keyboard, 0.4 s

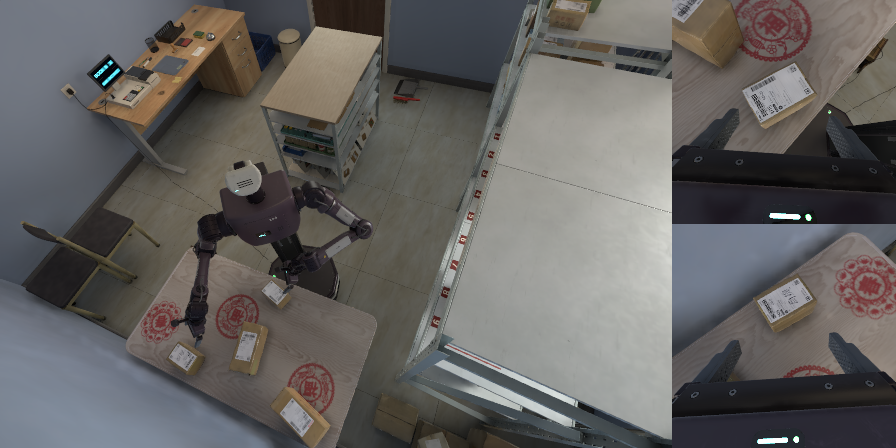R -787 1486 272, -46 82 -33, -57 1 82, 110. L -404 1565 539, -56 82 -15, -26 0 96, 110. Base. Camera 1748, -7 87 48, 100 8 0

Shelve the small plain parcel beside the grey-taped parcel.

R> a21 f29 s24 e16 l1 L> a7 f10 s14 e13
